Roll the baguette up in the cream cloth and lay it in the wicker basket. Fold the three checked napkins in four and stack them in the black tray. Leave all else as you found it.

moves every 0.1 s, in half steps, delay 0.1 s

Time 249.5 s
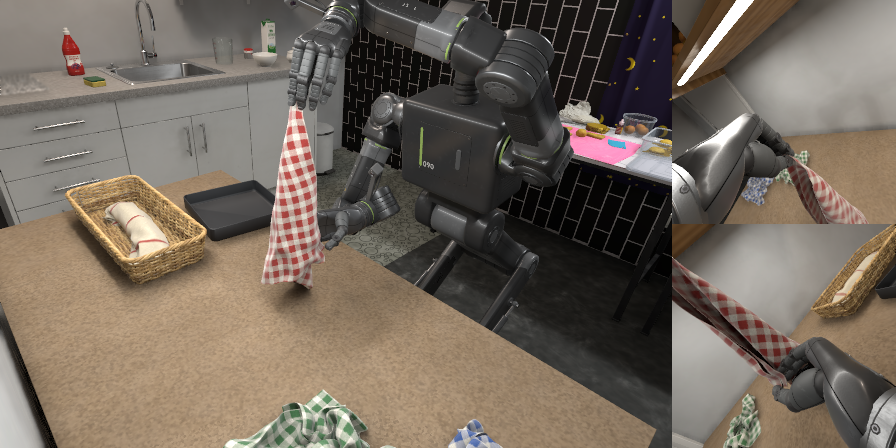C530 R497616432484510402401500517014t515532624i521561625m504560625r487559622l473561610e513657537 L486544428474591469520537591000t514459625i522450626m504450626r487453622l472451609e574530434

Rt500503500i500495500m500495500r500494500l500494499
Rt500504500i500495500m500495500r500494500l500494500
Ri500495500m500495500r500494500
Rt500504500i500495500m500495500l500496500
Rt500504501i500495500m500495500
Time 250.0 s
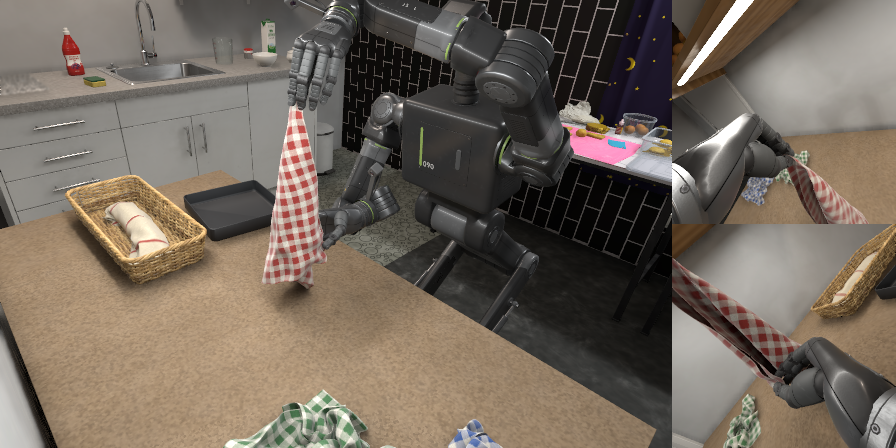C530 R497616433483510402401500517001t515537624i521554625m504552626r487549622l472552609e513657537 L486544428474591469520537591000t514459625i522450626m504450626r487453622l472451609e574530434

Rt500504500i500494499m500496500
Rt500507499
Rt500508499
R502498501t501509497i499495498m500497498
Rt501515495i499492497m501495497
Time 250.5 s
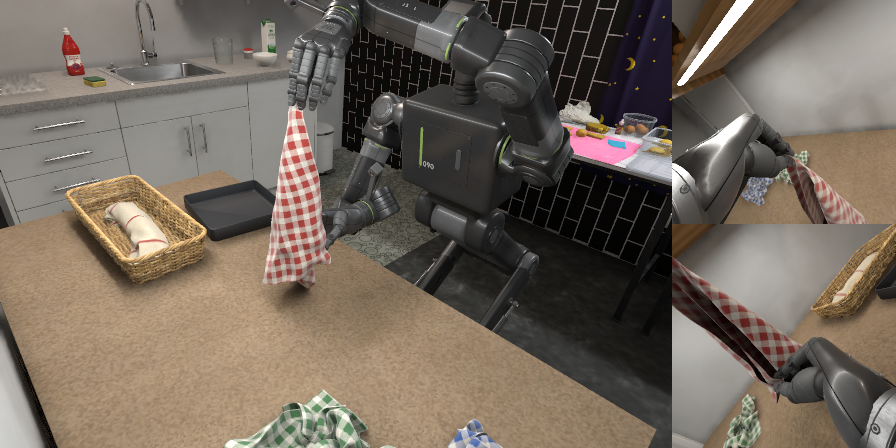C530 R497616433483510402401500517000t515538626i522551626m504549627r487547622l472549609e513657537 L486544428474591469520537591000t514459625i522450626m504450626r487453622l472451609e574530434

Rt502519493i499490496m501494497
Rm501494497
hold
hold
hold
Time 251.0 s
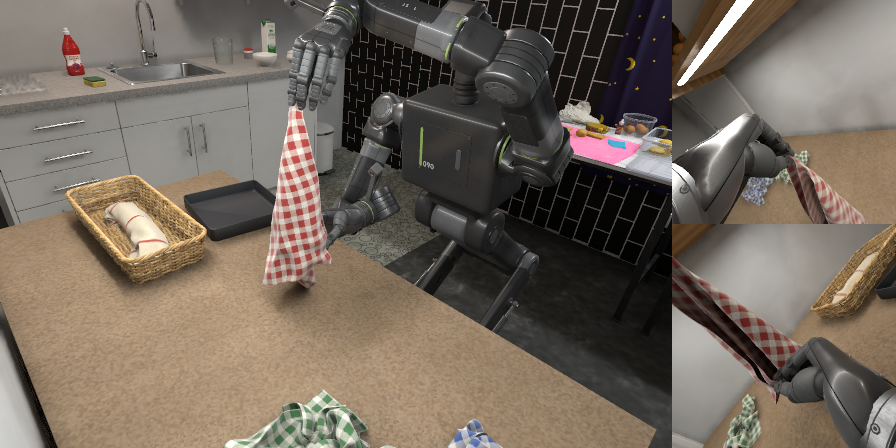C530 R497616433483510402401500517000t514538625i522549625m504548626r487547622l472549609e513657537 L486544428474591469520537591000t514459625i522450626m504450626r487453622l472451609e574530434

hold
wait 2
Re476490499
Re442472499
R502498501e417454496
R502498501e412444493
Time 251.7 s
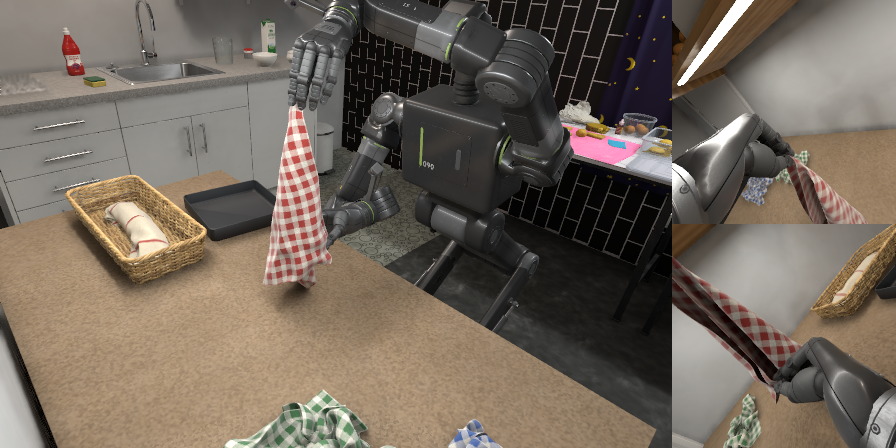C530 R497616433483510402401500517000t514538625i522549625m504548626r487547622l472549609e508655537 L486544428474591469520537591000t514459625i522450626m504450626r487453622l472451609e574530434

Re415438490
Re421434488
Re429430486
Re436426485
Re441422483
